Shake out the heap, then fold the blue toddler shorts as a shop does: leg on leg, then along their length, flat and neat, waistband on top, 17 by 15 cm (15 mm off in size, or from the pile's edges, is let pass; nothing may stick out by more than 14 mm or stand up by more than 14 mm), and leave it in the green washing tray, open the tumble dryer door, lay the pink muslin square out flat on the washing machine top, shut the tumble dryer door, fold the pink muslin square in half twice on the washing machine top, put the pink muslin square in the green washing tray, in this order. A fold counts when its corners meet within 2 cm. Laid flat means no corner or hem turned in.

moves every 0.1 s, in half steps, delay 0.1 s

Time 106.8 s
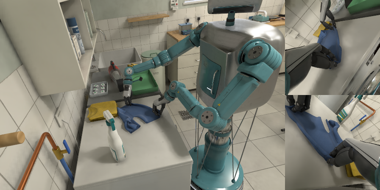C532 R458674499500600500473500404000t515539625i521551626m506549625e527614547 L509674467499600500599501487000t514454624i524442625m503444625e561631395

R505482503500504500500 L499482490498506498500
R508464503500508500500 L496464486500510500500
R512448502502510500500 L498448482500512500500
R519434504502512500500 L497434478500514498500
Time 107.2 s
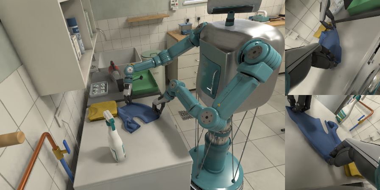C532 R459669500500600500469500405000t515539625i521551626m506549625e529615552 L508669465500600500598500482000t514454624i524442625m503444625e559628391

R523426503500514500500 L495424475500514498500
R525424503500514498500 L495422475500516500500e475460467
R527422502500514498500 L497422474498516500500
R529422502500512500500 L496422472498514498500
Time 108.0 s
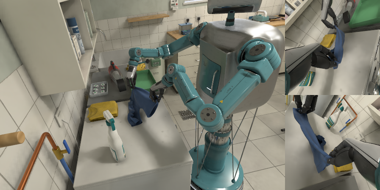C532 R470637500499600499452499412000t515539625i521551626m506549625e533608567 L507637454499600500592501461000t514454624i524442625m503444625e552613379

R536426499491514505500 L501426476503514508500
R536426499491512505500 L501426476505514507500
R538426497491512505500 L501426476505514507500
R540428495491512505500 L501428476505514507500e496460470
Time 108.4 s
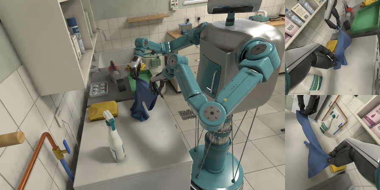C532 R477621500494600493444491418000t515539625i521551626m506549625e535605573 L507621449494600504587507452000t514454624i524443625m503444625e551607373

R540428495491512505500 L501428476505512507500
R540428495491510505500 L501428476505512505500
R542430494493510505500 L503430475503512506500
R543430492493510505500 L503430477503512506500
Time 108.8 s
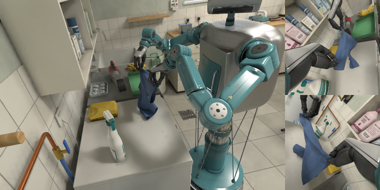C532 R486606499489599487438483424000t515539625i521551626m506549625e535601576 L507606444489599508582513444000t514454624i524443624m503444625e550599367

R541430492493510505500 L501432478503510506500
R537436493493510505500 L501438478505510505500
R534446495494508503500 L502446482503508506500
R526458497496506503500 L502458486503506504500
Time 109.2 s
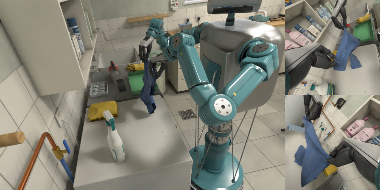C532 R494592497483597483433476430000t515539625i521551626m506549625e533596576 L507592440486598511577518439000t514454624i524443624m503444625e550593364

R518472498496504503500 L501470490502504502500
R510486499 L499486494
hold
L500500500
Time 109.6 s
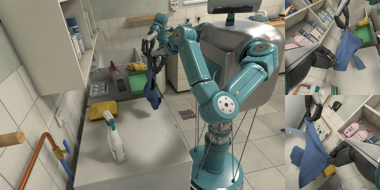C532 R497587496482597482431474432000t515539625i521551626m506549625e532594576 L507587438485598513575520437000t514454624i524443624m503444625e550591364

hold
hold
hold
hold
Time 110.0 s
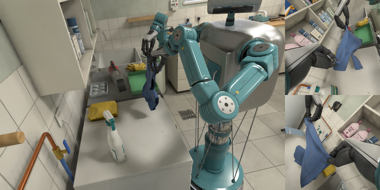C532 R497587496482597482431474432000t515539625i521551626m506549625e532594576 L507587438485598513575520437000t514454624i524443624m503444625e550591364

hold
hold
hold
hold
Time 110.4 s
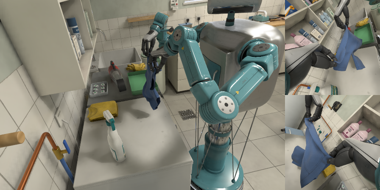C532 R497587496482597482432474432000t515539625i521551626m506549625e532594576 L507587438485598513575520437000t514454624i524443624m503444625e550591364

hold
hold
hold
hold
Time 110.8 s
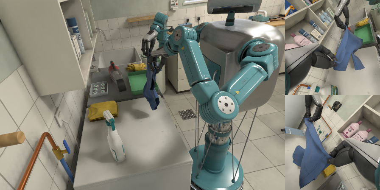C532 R497587496482597482432474432000t515539625i521551626m506549625e532594576 L507587438485598513575520437000t514454624i524443624m503444625e550591364

hold
hold
hold
hold
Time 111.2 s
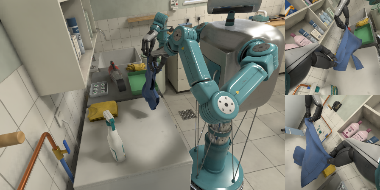C532 R497587496482597482432474432000t515539625i521551626m506549625e532594576 L507587438485598513575520437000t514454624i524443624m503444625e550591364

hold
hold
hold
hold
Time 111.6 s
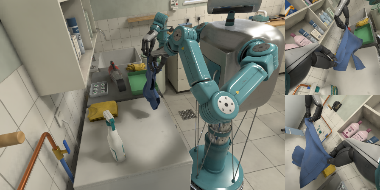C532 R497587496482597482432474432000t515539625i521551626m506549625e532594576 L507587438485598513575520437000t514454624i524443624m503444625e550591364

hold
hold
hold
hold
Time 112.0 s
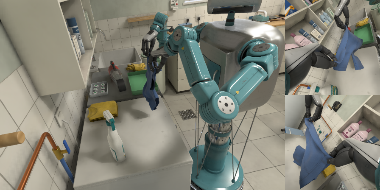C532 R497587496482597482432474432000t515539625i521551626m506549625e532594576 L507587438485598513575520437000t514454624i524443624m503444625e550591364

hold
hold
hold
hold
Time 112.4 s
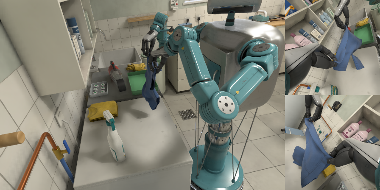C532 R497587496482597482432474432000t515539625i521551626m506549625e532594576 L507587438485598513575520437000t514454624i524443624m503444625e550591364

hold
hold
hold
hold
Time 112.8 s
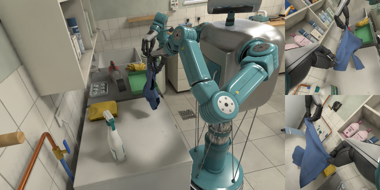C532 R497587496482597482432474432000t515539625i521551626m506549625e532594576 L507587438485598513575520437000t514454624i524443624m503444625e550591364

hold
hold
R492504499 L492504499
R457532492 L457534494
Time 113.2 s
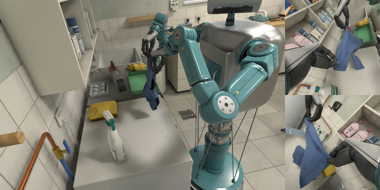C532 R497587496482597482432474432000t515539625i521551626m506549625e532595575 L507587438485598513575520437000t514454624i524443624m503444625e550591364

R423560486 L426560488
R438550490 L438550488
R484514498 L483512496
R558456508 L556456511
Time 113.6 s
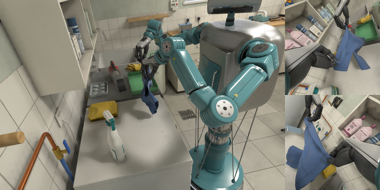C532 R486595494482597482431475432000t515539625i521551626m506549625e532599573 L496596436485598513575519437000t514454624i524443624m503444625e551596364

R603420518 L603420516
R583438515 L582440513
R523484505 L525484503
R444542491 L444540491
